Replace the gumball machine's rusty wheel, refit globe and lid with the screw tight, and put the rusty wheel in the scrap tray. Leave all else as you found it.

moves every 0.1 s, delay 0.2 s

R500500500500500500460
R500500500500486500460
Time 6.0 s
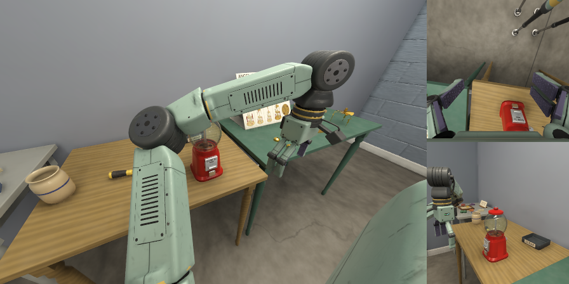C533 R554570331500600500417500444120e469539321

R500500500500464500460
R500500500500449500460e498491494
R500500500500445500460e500502501
R500500500500445500460e500502501
R500500500500444500467e500500500
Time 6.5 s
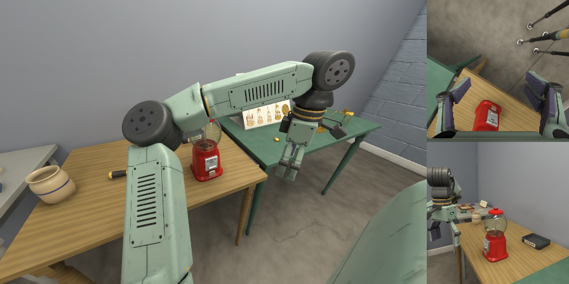C533 R554570331500600500458500409097e469536319

R500500500500444500500e500503502
R500500500500444500500e500500500
R493498501500454500500e494502500
R481494503500468500500e484503497
R467498505500477500500
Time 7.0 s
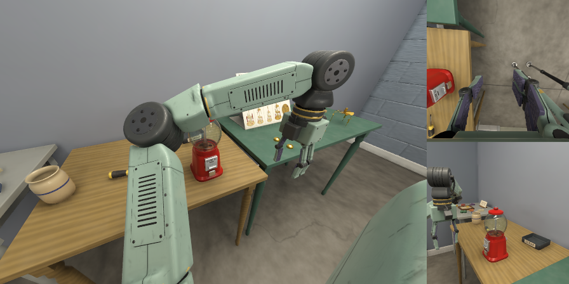C533 R553569331500600500555500416060e469536319

R457505506499480500500
R452511506499481500500
R450514507499481500500
R448516508500481500500
R448517508500481500500
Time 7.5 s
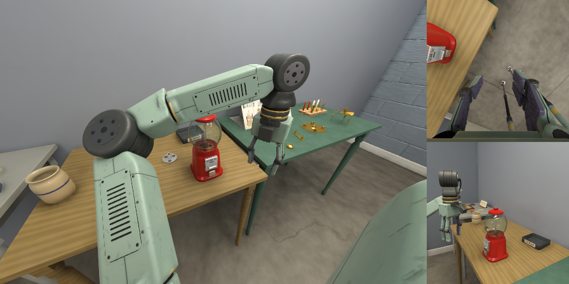C533 R533572333501600499584499446060e452538313

R447517507499480500500
R449516507499481500500
R452515507499481500500e468505469
R453513507500481501500e472503468
R454512507500481501500
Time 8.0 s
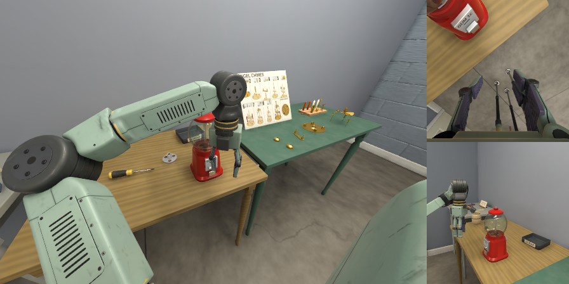C533 R506580337502600499598498479060e429545299

R456511507500480500500
R458510506499480500500
R459509506499480500500
R461508506500481500500
R463508506500481500500
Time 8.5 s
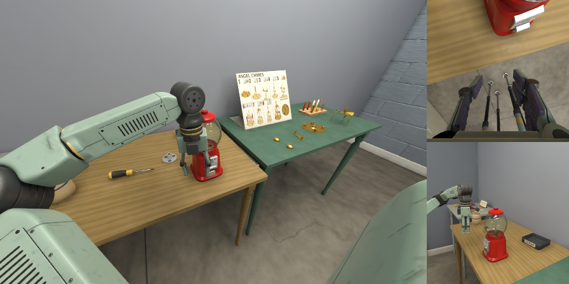C533 R482586340503600499599498516060e417548284

R463509505500480501500
R464509505499480501500
R464510505499481500500
R463511506500481500500
R462511506500480500500
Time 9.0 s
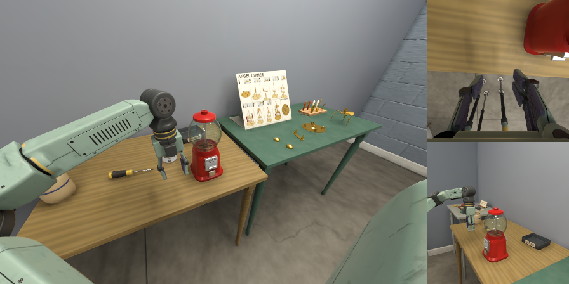C533 R463591343503600499587498549060e411549272

R463511505500481500500e494507487
R462512505500481500500e494508488
R461512506500480500500
R459511506499480500500
R458510506499481500500
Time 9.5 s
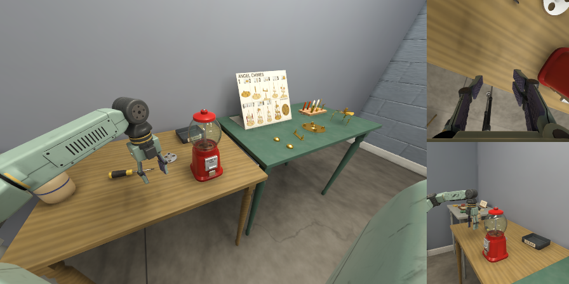C533 R443597346504600500564498577060e407553264

R456509507500481501500
R456508507500481501500
R454508507500480501500
R454508507500480500500
R453509507500480500500
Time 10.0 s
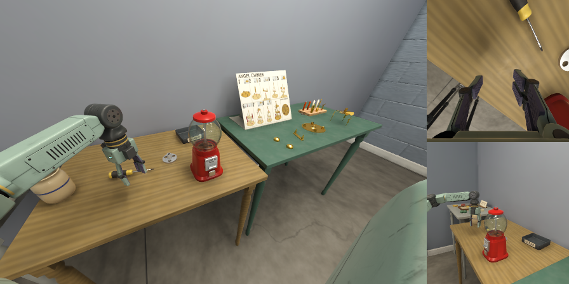C533 R419602349505600500533499594060e406555261

R455509507500481500500
R456510507499481501500
R457510507499481501500
R463513506500481501500
R469518505500480500500
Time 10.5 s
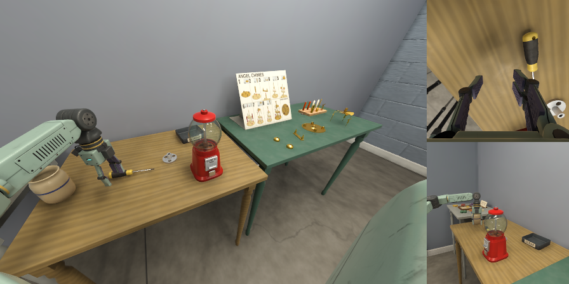C533 R395607353505600500497500600060e405557263

R481515503500486500500
R492508502500493501500
hold
hold
R500500500
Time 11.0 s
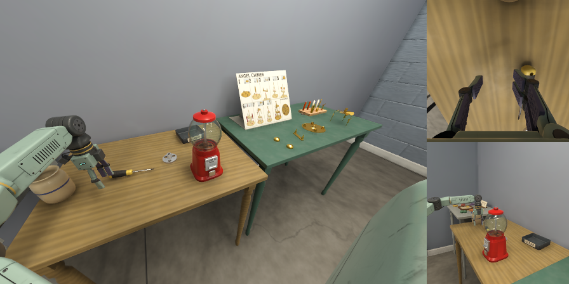C533 R384613354505600501473500596060e405561267

B504497500
B514489500
B525479500
B533473500
B532474500
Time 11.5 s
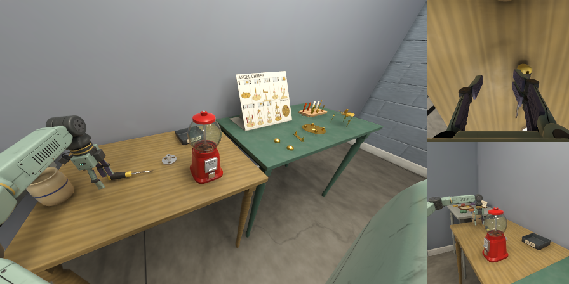C533 R384613355504600501473500596060e405561266

B525480500
B512490500
hold
hold
hold
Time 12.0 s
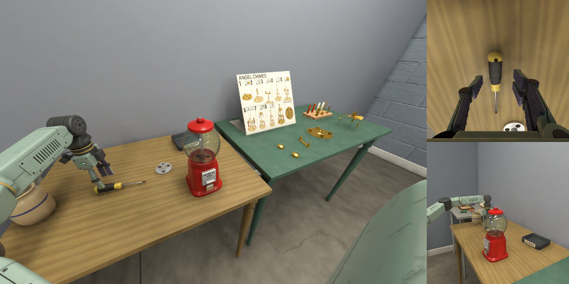C533 R384613354504600501473501596060e405560266

hold
hold
hold
hold
hold
hold
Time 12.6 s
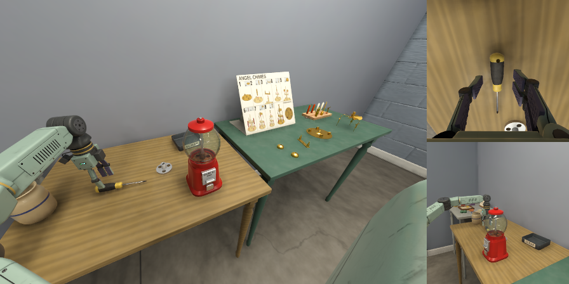C533 R384613354504600501473500596060e405561267

hold
R502513500
R503526500
R502530499
R501523500500499501500
R501513500
hold
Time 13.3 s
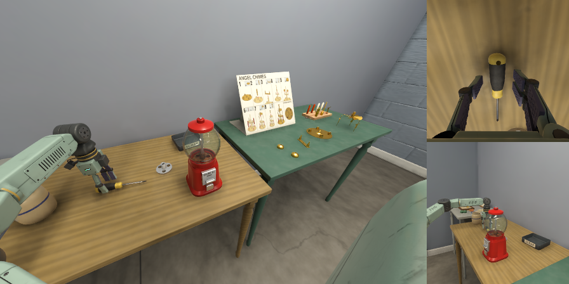C533 R385621354504600501473500596060e404564266

hold
hold
R500500500500500500460
R500500500500500500460
R500500500500500500460
R500500500500500500463
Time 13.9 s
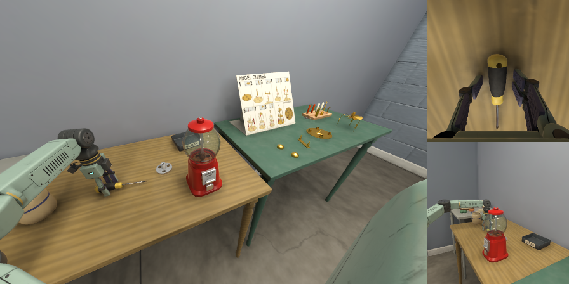C533 R385625354503600501472500596058e404566266

hold
hold
hold
hold
hold
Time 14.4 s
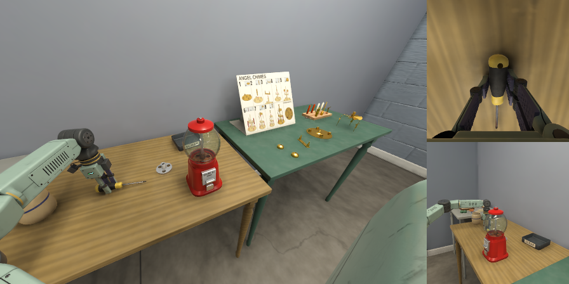C533 R385625354503600501472500596032e404566266

hold
R501493500501501500500
R502479500502503500500
R509469502505507501500
R521466504508512503500
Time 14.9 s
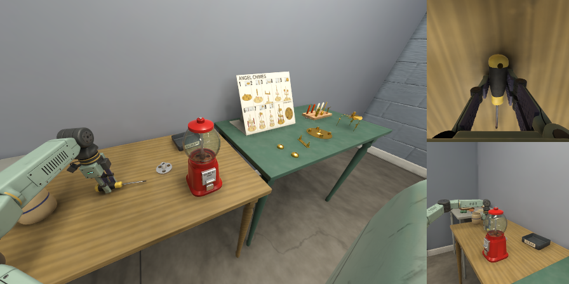C533 R385623354503600502473499596031e404565265

R531468505509515503500
R538468505509516502500
R541469506509517501500
R544467506509517501500
R545466506510517501500
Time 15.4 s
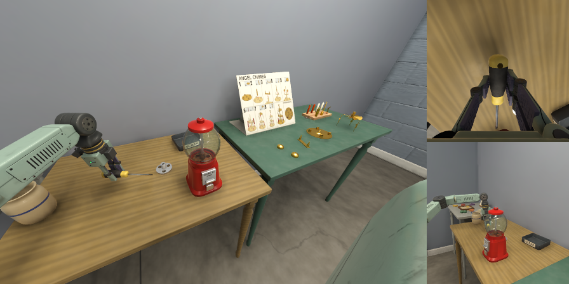C533 R399606357501599516497484599031e404558258

R544466505510516501500
R542464505510516501500
R540462505510516501500
R538460504511516501500e501497499
R535460503511515501500e500499499
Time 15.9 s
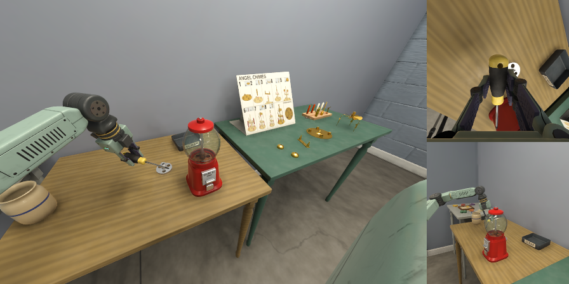C533 R423587360505594533527467590031e405552253

R534458503512515501500
R531458502512515502500
R529458501512515502500
R528458501512515502500
R526459501512515502500
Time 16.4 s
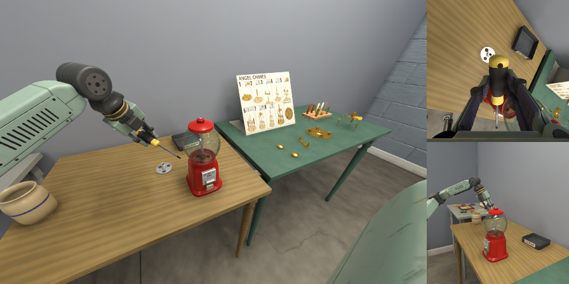C533 R441565361513586550552452570031e406550253

R525461501511515502500
R524465501511515502500
R523468501512515502500
R523469501512515502500
R523471502512516502500
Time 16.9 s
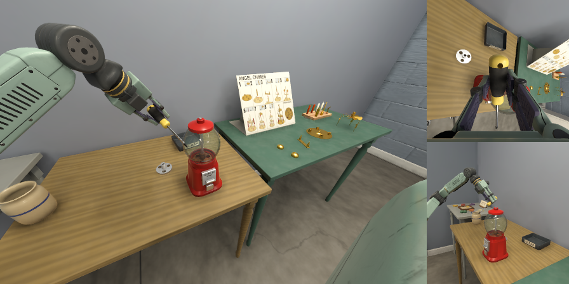C533 R454544362525575561570442542031e407548255

R517480502509512501500
R507491501
hold
hold
R500500500500500500500
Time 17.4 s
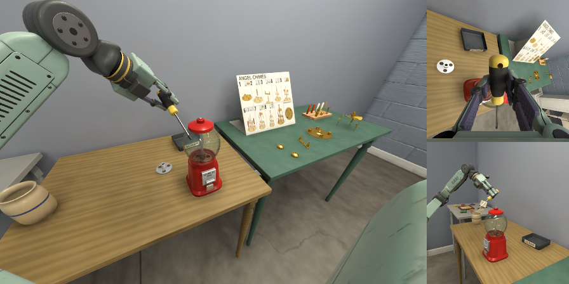C533 R462534362535566566577440519031e407550260

R505495500503503501500
R512486501508509501500
R518479502512513502500
R518479502513514502500e500512516
R518479502514514501500e500514517
R516479502515513501500e500515517
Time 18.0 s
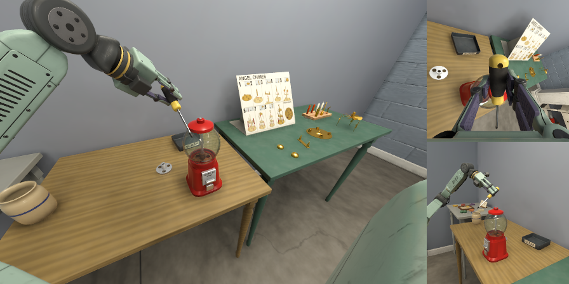C533 R467529363541560568580440504031e407552263

R514480502515512502500e500513514
R514481502515512502500
R513480502515511502500
R512480502516511502500
R511481501516511502500
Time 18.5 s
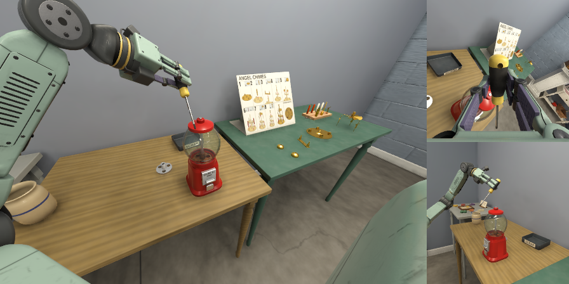C533 R475518364556544570579447470031e407559271

R511482502516510502500
R510483502516509503500
R509484502516509503500
R509485502517510503500
R509487502517510504500
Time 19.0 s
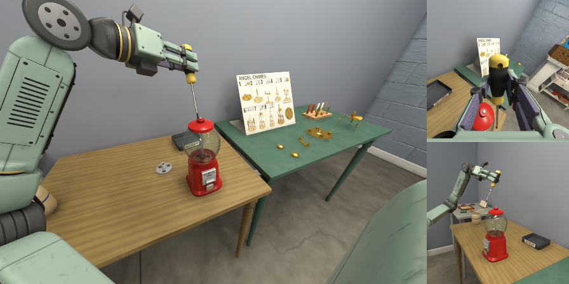C533 R481508365568526569573463442031e409565279

R507490501516509504500
R507493501515509504500
R505498501514509504500
R504503501510508503500
R502504500506505502500
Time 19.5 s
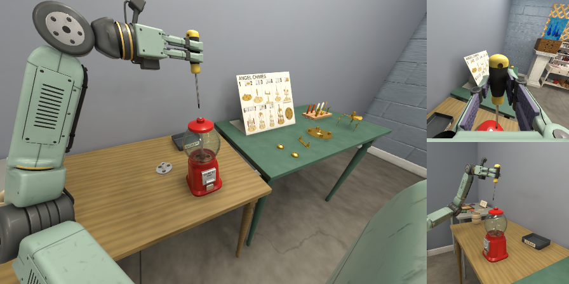C533 R485501365578512562563489423031e412571288

R501503499503502501500
hold
hold
hold
hold
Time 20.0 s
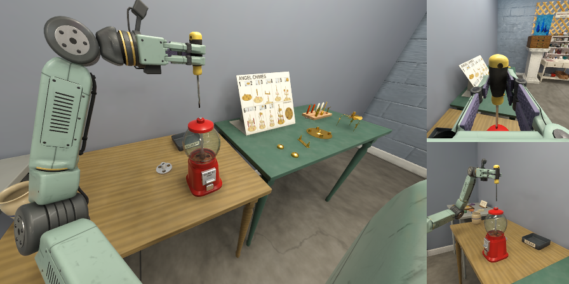C533 R486503365582508556557500418031e414576292

R500500500500501500500
hold
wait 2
R499505501500506500500
R499509502499513499500
R500512502499517499500
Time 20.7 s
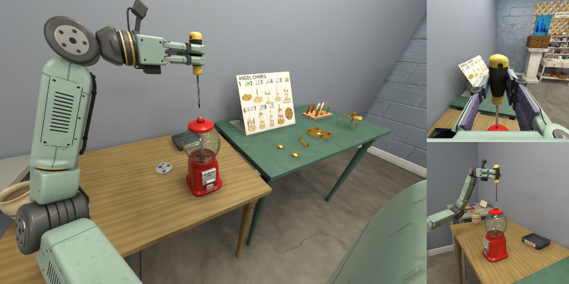C533 R486503365583508556556500417031e414576292

R501512501499517500500
R501511499500517500500
R500510500500516500500
R500508501500510500500
R501505500
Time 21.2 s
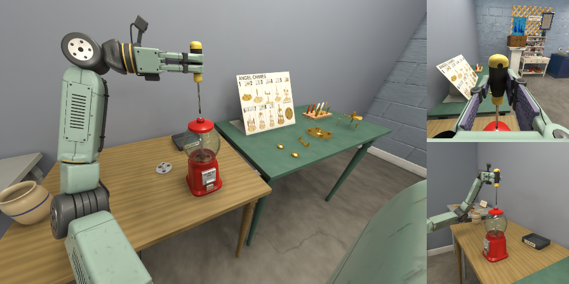C533 R486508366595508530531499405031e420581301

hold
hold
hold
R500504500500503500500
R500507499500506500500
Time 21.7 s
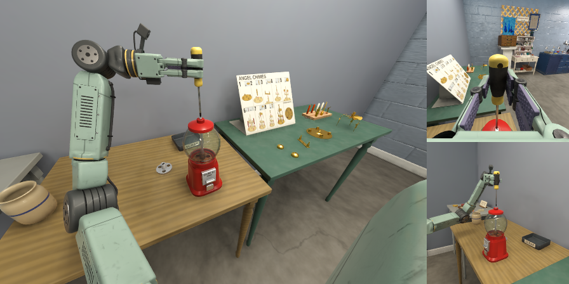C533 R486511366597508522522499403031e422582304

R500506499500499500500
R501505499500490501500
R501505500499484501500
R501505501499483501500e485508481
R501505501498483501500e486506481
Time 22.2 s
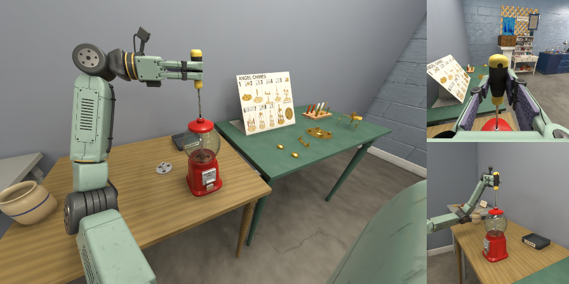C533 R486512365597508524524500403031e421584303

R501505501498483501500
R501505501499483501500
R501505501499485501500
R501505501499491501500
R500505501498496501500
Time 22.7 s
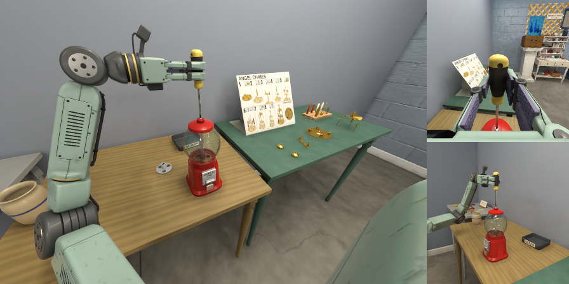C533 R487512365585507553553499415031e414586293

hold
hold
R501504501498492501500
R501503501498485502500
R502503500499482502500
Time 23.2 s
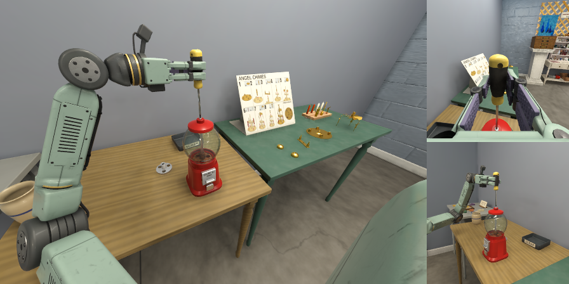C533 R486512365580507560560499420031e412585289

R501503500499481501500
R501503500499481501500
R501503500498481501500
R501503501498481501500
R501503500499481501500e499470485
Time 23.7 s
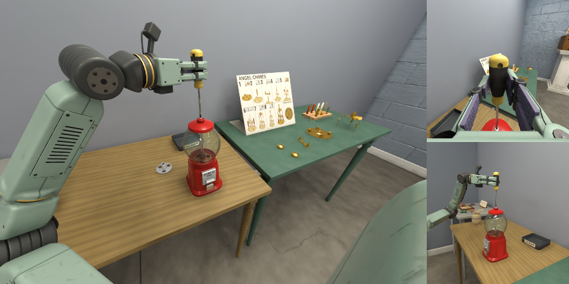C533 R487512365558507581581499442031e406576277

R501503500499481500500
R501503500499481500500
R501503501498481500500
R501502501499483500500
R500499500499493500500
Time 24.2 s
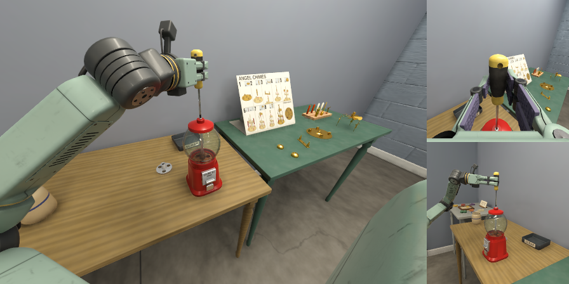C533 R487512365528508596596498472031e406560270

R500495500499504500500
R499494500499513500500
R499496499500518500500
R499498500501520500500
R499499501501520500500
